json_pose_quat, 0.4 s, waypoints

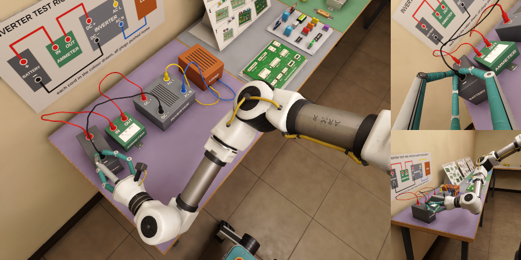R 646 55 120, 96 -8 -26, -27 -22 -94, 8, tips 0 -10 199, 15 6 199, -5 1 198. Base. Camera 267 91 819, 28 -37 -88, -76 -65 3
{"arm": {"position": [0.646, 0.055, 0.120], "rotation": [0.355, -0.605, 0.515, -0.493], "gripper": 0.008, "thumb": [0.000, -0.010, 0.199], "index": [0.015, 0.006, 0.199], "middle": [-0.005, 0.001, 0.198]}, "base": [0.000, 0.000, 0.000]}

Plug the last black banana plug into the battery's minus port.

{"arm": {"position": [0.649, 0.050, 0.128], "rotation": [0.210, -0.707, 0.608, -0.293], "gripper": 0.015, "thumb": [0.000, -0.013, 0.199], "index": [0.018, 0.009, 0.200], "middle": [-0.009, 0.004, 0.198]}}
